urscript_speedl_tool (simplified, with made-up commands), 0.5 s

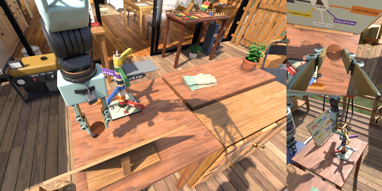R -171 457 323, -1 100 0, -91 -1 -42, 54. Base. Camera 617, 2 68 74, 100 -3 0

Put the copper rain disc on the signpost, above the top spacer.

speedl(in_tool([-0.134, -0.124, -0.236, 0.00, 0.00, 0.00]), a=5)
rq_move(190)
set_base([0.000, 0.000, 0.000])
